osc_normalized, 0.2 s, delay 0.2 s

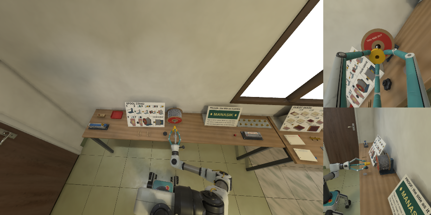R 554 -57 894, 100 8 0, 0 0 -100, 44, tips 0 -28 198, 24 15 199, -25 15 199. Base. Camera 66 4 1906, 60 9 -79, 14 -99 0

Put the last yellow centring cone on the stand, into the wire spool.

[0.078, 0.006, 0.004, 0.000, 0.000, 0.000, 0.67, 0.000, 0.000, 0.000, 0.000, 0.000, 0.000, 0.000, 0.000, 0.000, 0.000, 0.000, 0.000]
